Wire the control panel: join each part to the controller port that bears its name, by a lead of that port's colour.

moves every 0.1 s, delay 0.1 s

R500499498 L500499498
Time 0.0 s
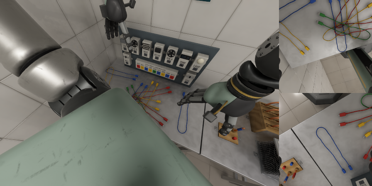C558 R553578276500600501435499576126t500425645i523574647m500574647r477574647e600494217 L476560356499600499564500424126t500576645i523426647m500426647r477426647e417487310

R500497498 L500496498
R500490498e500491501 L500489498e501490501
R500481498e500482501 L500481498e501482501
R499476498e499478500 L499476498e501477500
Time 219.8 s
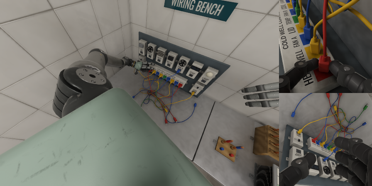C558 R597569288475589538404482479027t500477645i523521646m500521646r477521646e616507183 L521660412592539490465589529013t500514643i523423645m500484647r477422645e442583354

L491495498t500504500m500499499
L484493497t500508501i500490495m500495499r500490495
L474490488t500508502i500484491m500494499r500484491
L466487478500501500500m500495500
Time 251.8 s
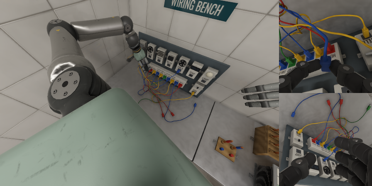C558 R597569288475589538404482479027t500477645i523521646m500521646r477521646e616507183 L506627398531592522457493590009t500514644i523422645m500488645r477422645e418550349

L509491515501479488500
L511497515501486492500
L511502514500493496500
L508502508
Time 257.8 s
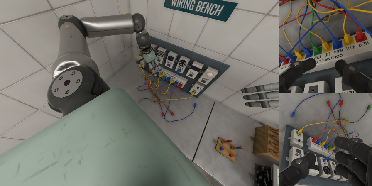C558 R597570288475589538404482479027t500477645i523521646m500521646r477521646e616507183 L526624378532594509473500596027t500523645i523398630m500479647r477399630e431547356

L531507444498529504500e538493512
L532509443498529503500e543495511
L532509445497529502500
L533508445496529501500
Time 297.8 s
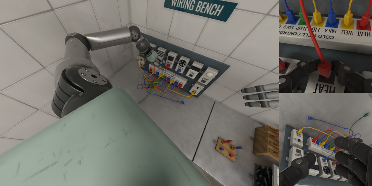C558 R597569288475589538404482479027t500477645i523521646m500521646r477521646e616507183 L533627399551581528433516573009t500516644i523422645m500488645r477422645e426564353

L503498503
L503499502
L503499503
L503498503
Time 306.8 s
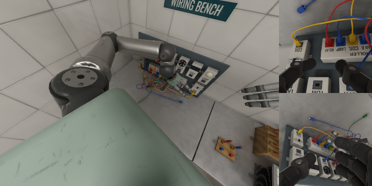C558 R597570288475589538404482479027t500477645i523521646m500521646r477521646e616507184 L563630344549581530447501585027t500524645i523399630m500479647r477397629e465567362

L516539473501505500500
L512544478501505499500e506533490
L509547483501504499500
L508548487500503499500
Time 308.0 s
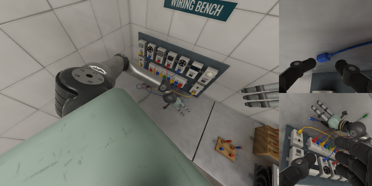C558 R597569288475589538404482479027t500477645i523521646m500521646r477521646e616507183 L574670333553581526455500589027t500524645i523399630m500479647r477397629e471590354

hold
L506503503
L513507507501501500500
L518508510
L520509510500502501500e519500497
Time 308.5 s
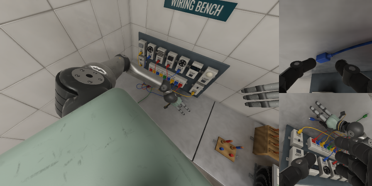C558 R597569288475589538404482479027t500477645i523521646m500521646r477521646e616507183 L577672335553581526456500590027t500524645i523399630m500479647r477397629e473590354

L515507508
L509506504
L503507501
L499507499
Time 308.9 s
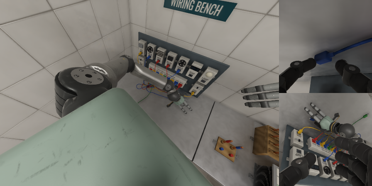C558 R597570288475589538404482479027t500477645i523521646m500521646r477521646e616507183 L584677338553581525457500590027t500524645i523399630m500479647r477397629e479591352

L494504494
L489501489
L486500485
L485500483
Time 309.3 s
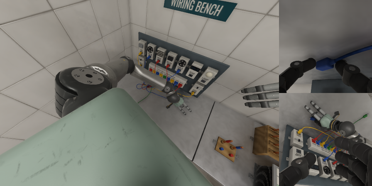C558 R597570288475589538404482479027t500477645i523521646m500521646r477521646e616507183 L581678335553581526457499590027t500524645i523399630m500479647r477397629e477592352

L485500483
L485500483
L486500485
L488500487t500501500m500498500
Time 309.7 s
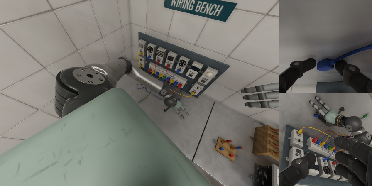C558 R597570288475589538404482479027t500477645i523521646m500521646r477521646e616507184 L576678328553581526457499590027t500524645i523399630m500479647r477397629e473594352

L495496494
L501491501e504496502
L503483503499499501500e506494503
L500479499498500503500e506495502
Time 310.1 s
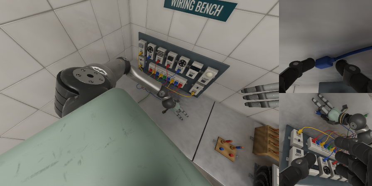C558 R597569288475589538404482479027t500477645i523521646m500521646r477521646e616507184 L574675327553581525457499590029t500524645i523399630m500477647r477397629e473592353

L499478498499500503500
L498484498499500503500
L499491498
hold
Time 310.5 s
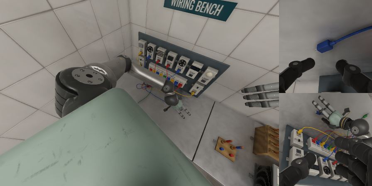C558 R597569288475589538404482479027t500477645i523521646m500521646r477521646e616507184 L574668326549584524457500590030t500524645i523399630m500477647r477397629e475591353

hold
L499499500
hold
hold
L500500500500503500500t500499500m500502500
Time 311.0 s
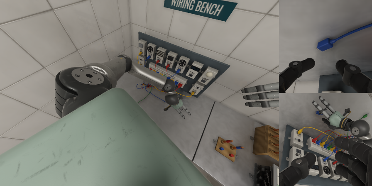C558 R597569288475589538404482479027t500477645i523521646m500521646r477521646e616507183 L574667326549584524457500590030t500524645i523399630m500477647r477397629e475591353

L500500500500507500500
L500501501500511500500
L500501502500514500500
L500502502499516500500
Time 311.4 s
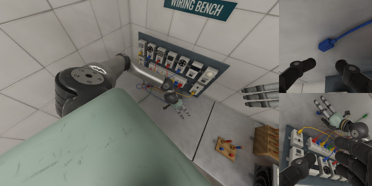C558 R597569288475589538404482479027t500477645i523521646m500521646r477521646e616507183 L574668327552584516471500596027t500524645i523399630m500479647r477397629e472588355

L500502502499518500500
L500502502499518501500
L500503502499518501500
L500503502499518501500
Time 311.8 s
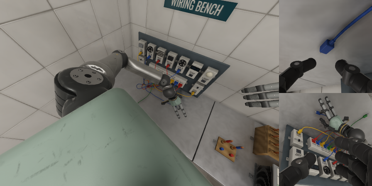C558 R597569288475589538404482479027t500477645i523521646m500521646r477521646e616507183 L575670327553585500498501600027t500524645i523399630m500479647r477397629e469585356

L501502501500518501500
L501502501500518501500
L501502501500518501500e509492502
L501502502499518501500
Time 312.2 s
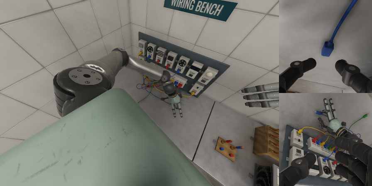C558 R597569288475589538404482479027t500477645i523521646m500521646r477521646e616507183 L575671328549586485525502597027t500524645i523399630m500479647r477397629e471582357

L501502502499518501500
L501503501500518501500
L501503501501517501500
L501505501500515501500
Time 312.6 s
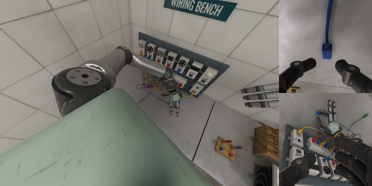C558 R597570288475589538404482479027t500477645i523521646m500521646r477521646e616507183 L575673328544586474548503588027t500524645i523399630m500479647r477397629e475581357

L501507501500512501500
L501510501500507500500
L500513501t500498500i500499499m500502500
L500509500t500494500m500505500
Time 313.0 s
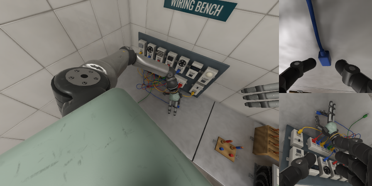C558 R597570288475589538404482479027t500477645i523521646m500521646r477521646e616507183 L576677329538586467560504580026t500523645i523399631m500479647r477397629e480582356

L500503500m500505500
L498503499t500495500i500498498m500506500
Lt500495500m500506500
Lt500495500m500506500
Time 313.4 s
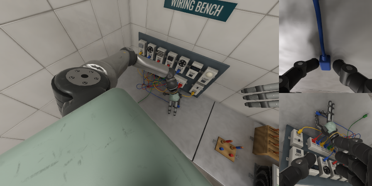C558 R597570288475589538404482479027t500477645i523521646m500521646r477521646e616507183 L577678330539586468560503580016t500519645i523400631m500485647r477397629e481582356

L498502498t500495500m500506500
Lt500498499m500502499
L497501497t500486494i500499499m500521489r500502502
L496499496t500473486i500502502m500538474r500505504
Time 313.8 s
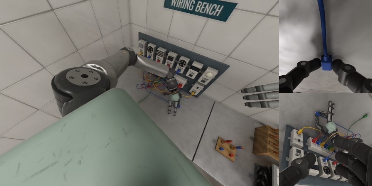C558 R597570288475589538404482479027t500477645i523521646m500521646r477521646e616507183 L577678330539586468560503580013t500518645i523400631m500487647r477397629e481582356

L496497495t500465478i500505504m500547461r500508506
L494493492t500468481i500507505m500544467r500507506
L491489489t500474486i500508506m500538475r500506505
L490485488t500480490i500507505m500531482r500507505
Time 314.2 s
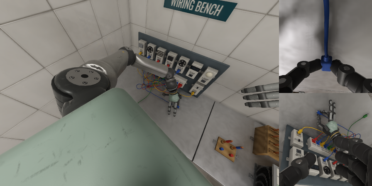C558 R597570288475589538404482479027t500477645i523521646m500521646r477521646e616507183 L574675326539586468560503580009t500515644i523407637m500489646r477405635e478581357

L491484488t500485494i500507504m500524488
L495489493i500506504r500506504
Li500505503r500506504
Li500505503r500506504
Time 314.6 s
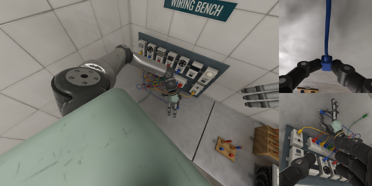C558 R597570288475589538404482479027t500477645i523521646m500521646r477521646e616507183 L572671323539586468560503580010t500516644i523414642m500489646r477412640e475579358

Li500502501r500503502
L499498499
L499490499500499500500i500501500r500498499
L501480500499497501500
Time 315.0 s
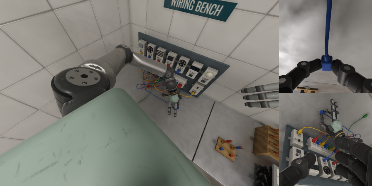C558 R597570288475589538404482479027t500477645i523521646m500521646r477521646e616507183 L572670323539586468559503580010t500516644i523416643m500489646r477415642e475579358

L504468501497492502500
L507459502496487502500i500503501r500498498e498485505
L512456505493479502500e498484505
L515458507490473503500i500504502
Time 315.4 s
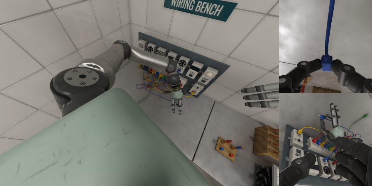C558 R597569288475589538404482479027t500477645i523521646m500521646r477521646e616507183 L575653325543585471541511591010t500516644i523420644m500489646r477415642e473573360

L517465507489470502500t500482492m500526486
L516472507489469501500t500478490m500531482
L517475507489469499500t500475487m500535478
L517476507489469498500t500472485m500539473
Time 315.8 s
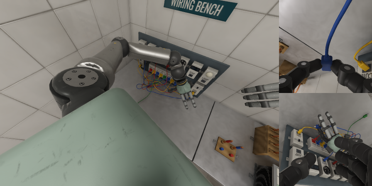C558 R597569288475589538404482479027t500477645i523521646m500521646r477521646e616507183 L583640329553582479497527596009t500516644i523422645m500489646r477416643e472572361

L516477507489469497500t500470482m500543468
L516477507490469496500t500467479m500546463
L516477506490470495500t500467480e507500499
L515477505491471494500t500468480
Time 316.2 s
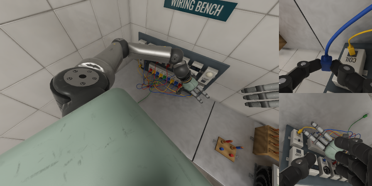C558 R597569288475589538404482479027t500477645i523521646m500521646r477521646e616507183 L591630333564577495457542580008t500515644i523422645m500489646r477416643e473572360

L509485503495482496500
hold
Lt500470483i500501500m500544467
Lt500475487i500503501m500539475r500497498
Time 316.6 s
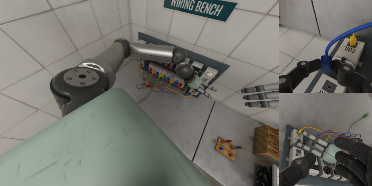C558 R597570288475589538404482479027t500477645i523521646m500521646r477521646e616507183 L593627334567574502446547570008t500515644i523422645m500488646r477416643e475572360

Lt500480491i500504502m500532482r500498499
Lt500486494i500504501m500524488r500497498
Li500501500r500496497
L499500499i500499499r500496497
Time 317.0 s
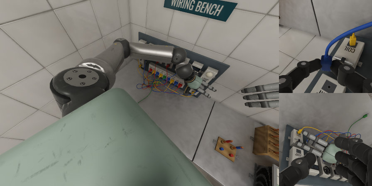C558 R597570288475589538404482479027t500477645i523521646m500521646r477521646e616507183 L593627334567574502446547570009t500516644i523427647m500488646r477417643e475572360

hold
Lt500484493i500497499r500494497
hold
hold
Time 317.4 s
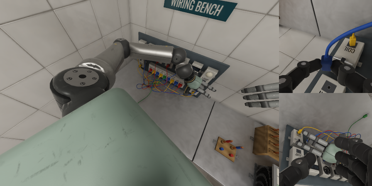C558 R597570288475589538404482479027t500477645i523521646m500521646r477521646e616507183 L593627334567574502446547570010t500516644i523424646m500488646r477414642e475573360

L506492504498491498500
L513486509496483496500r500501501
L515491512497487496500
L513500512499494498500
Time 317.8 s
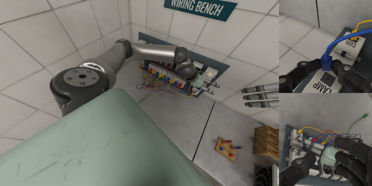C558 R597570288475589538404482479027t500477645i523521646m500521646r477521646e616507183 L598624338569572510438552559010t500516644i523423645m500488646r477412641e478573360

L506503508r500499499
hold
L499499499
Lr500501501
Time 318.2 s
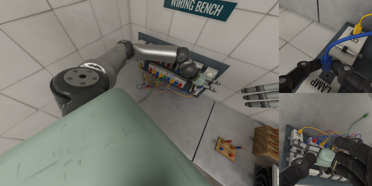C558 R597570288475589538404482479027t500477645i523521646m500521646r477521646e616507183 L600625340569571511437552558010t500516644i523423645m500488646r477412641e479574359

Lr500503502
hold
L500499500r500499500
L501499502r500499499
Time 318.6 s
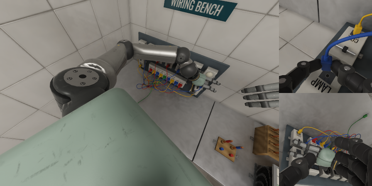C558 R597569288475589538404482479027t500477645i523521646m500521646r477521646e616507183 L600625340569571511437552558010t500516644i523423645m500488646r477415642e479574359

L501499504500501499500
L501499504r500499499
L501500504501500499500
L502499503501500498500
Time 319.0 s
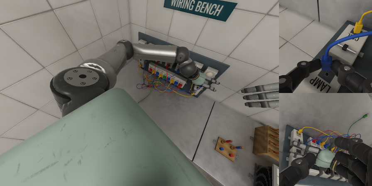C558 R597570288475589538404482479027t500477645i523521646m500521646r477521646e616507183 L601625342570571511438553558010t500516644i523423645m500488646r477417644e478574359

L502499503
L502499504500501499500
L503499504
L502499504500500499500
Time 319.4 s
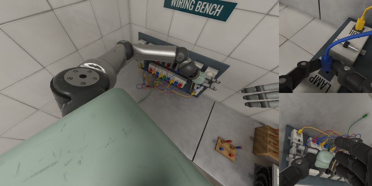C558 R597570288475589538404482479027t500477645i523521646m500521646r477521646e616507183 L602625344571569510440553559010t500516644i523423645m500488646r477417643e478574359

L502499503
L502499503
L503499503
L503499504
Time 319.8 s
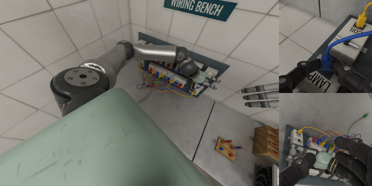C558 R597570288475589538404482479027t500477645i523521646m500521646r477521646e616507183 L604625346572569510440554559009t500516644i523423645m500488646r477416643e479575359

L503499504t500483492m500527485
L504499505t500479490i500499500m500532481
L505500506t500476488m500536477
L506500507t500473486m500540473
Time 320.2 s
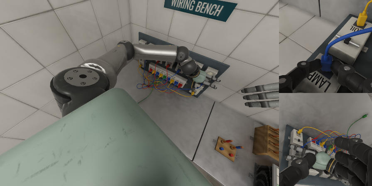C558 R597569288475589538404483479027t500477645i523521646m500521646r477521646e617507184 L605625347572569510440554559009t500516644i523422645m500489646r477416643e480575359

L507500507t500470483m500543468
L507500509t500468480m500546463
L508500510t500468480
L510500511
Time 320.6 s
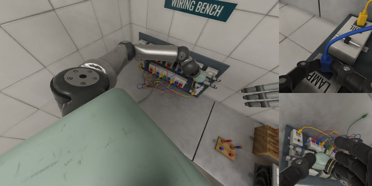C558 R597569289475589538404483478027t500477645i523521646m500521646r477521646e617507185 L606626348571569509440554559008t500514643i523422645m500488646r477416643e481575360

L511500513t500469481e507496500
L501500501500500500500
L501499501500499500500
hold
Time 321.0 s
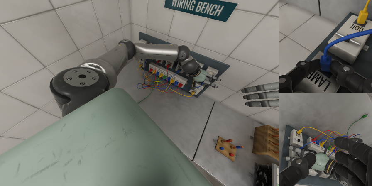C558 R597569289475589538404482479027t500477645i523521646m500521646r477521646e616507184 L606625348571570509440554559008t500514643i523422645m500488646r477416643e481573359

L500500499
hold
hold
L501499499500499499500
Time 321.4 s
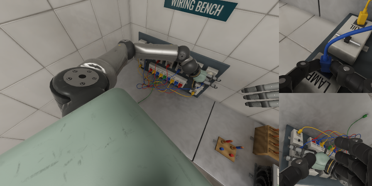C558 R597569288475589538404482479027t500477645i523521646m500521646r477521646e616507184 L605625348571570509440553559008t500514643i523422645m500488646r477416643e481574359

hold
hold
hold
L500499499t500476487m500538475
Lt500491497m500515494r500499499
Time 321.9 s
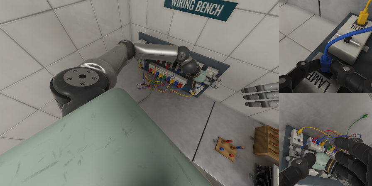C558 R597569288475589538404482479027t500477645i523521646m500521646r477521646e616507183 L605625347572569510440554559008t500514643i523422645m500488646r477416643e480574359

L499498499t500501500m500500501r500499500
Lm500499500
L499498499t500500499r500498499
L497497498t500498499m500502499
L493494497t500501500i500496498m500499500r500496498
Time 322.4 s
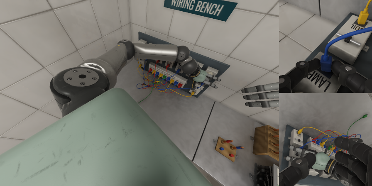C558 R597569288475589538404482479027t500477645i523521646m500521646r477521646e616507183 L605625347572569510440554559013t500517643i523422645m500486647r477416643e479574359

L488490495t500505500i500494497m500495499r500496497
L478485487501501500500t500508501i500486492m500492500r500493495
L468482481502503501500i500486492m500493500r500488491
L461481484505512505500t500504501i500487491r500488492
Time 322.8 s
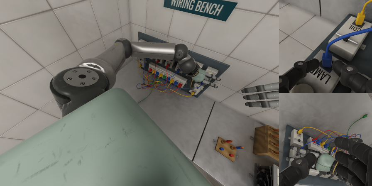C558 R597569288475589538404482479027t500477645i523521646m500521646r477521646e616507183 L598620343572569510440553560022t500521644i523413641m500481646r477415642e472571361

L456481490508522508500t500501501i500489492m500499500r500484488
L452490495511527509500i500495496
L450501498513528509500i500495496
L449507498513530508500i500496496
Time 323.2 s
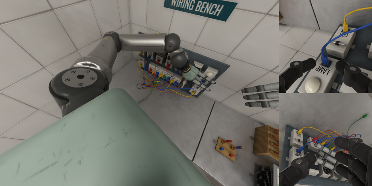C558 R597569288475589538404482479027t500477645i523521646m500521646r477521646e616507183 L578615340565576498458538583027t500524645i523402633m500478646r477400631e458563362

L450508498513530506500i500496496
L451509498512531504500r500499499
L454509498510532502500i500497498
L458509498507532501500
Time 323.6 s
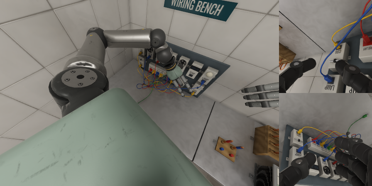C558 R597569288475589538404482479027t500477645i523521646m500521646r477521646e616507183 L557619339555582485498519598027t500524645i523401633m500479646r477398630e442560360

L460508499506533500500i500496496
L464507499504533500500
L466507499503532501500i500498498
L467507499502533501500
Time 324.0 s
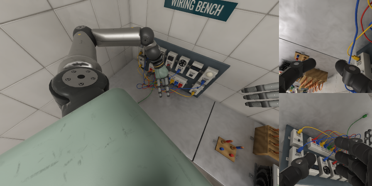C558 R597569288475589538404482479027t500477645i523521646m500521646r477521646e616507183 L540622338543584467545512588027t500524645i523398629m500479646r477398630e434558358

L467507498502533500500
L468507498502533500500e510498503
L468507497502533500500e514494506
L468507496502533499500e513489506
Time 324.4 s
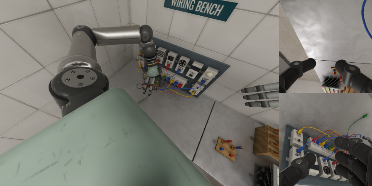C558 R597570288475589538404482479027t500477645i523521646m500521646r477521646e616507183 L525626337523585452582510556027t500524645i523397629m500479646r477398630e437557358

L468508496502533499500e514486506
L470510495502533499500e517487507
L473514494502533500500e522487507
L476518493501533500500e526488507
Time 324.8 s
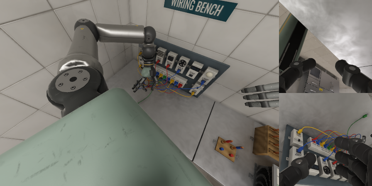C558 R597570288475589538404482479027t500477645i523521646m500521646r477521646e616507183 L512630336502585448598508517027t500524645i523397629m500479646r477398630e440552360

L480521493501533499500e528490506
L484527492501533499500e535487506
L488530492501533499500e540487506
L490531493500533499500e544491504
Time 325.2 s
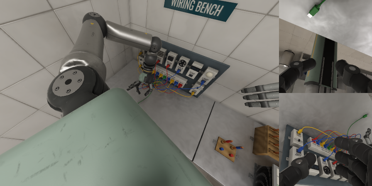C558 R597570288475589538404482479027t500477645i523521646m500521646r477521646e616507183 L503640334478586454594507467027t500524645i523397629m500479646r477398630e452547362

L491533494500532499500e542501502
L493534497500532499500e543509499
L495533499500532499500
L498529501500529498500
